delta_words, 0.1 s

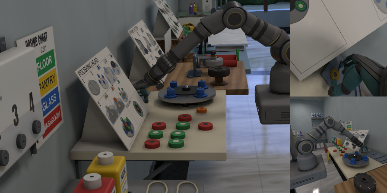R -75 564 1891, -14 97 22, -98 -17 13, 26, tips 13 13 90, 13 66 91, 5 37 62. Base. Camera 581, -2 27 96, 100 6 0

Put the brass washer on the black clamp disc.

R down 7 tipaway 0t500500500i500500500m500500500 B500500500
